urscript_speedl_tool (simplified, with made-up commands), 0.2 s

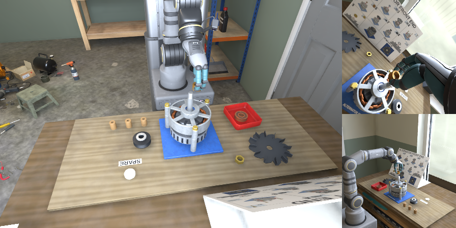R 69 306 466, 0 100 0, 14 0 -99, 19, tips 13 23 104, 21 55 105, 5 55 105. Base. Camera 527, -1 67 74, 100 1 0

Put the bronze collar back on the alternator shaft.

speedl(in_tool([-0.026, -0.012, 0.020, 0.00, 0.00, 0.00]), a=5)
rq_move(241)
set_thumb([0.000, 0.000, 0.000])
set_index([0.000, 0.000, 0.000])
set_middle([0.000, 0.000, 0.000])
set_base([0.000, 0.000, 0.00])
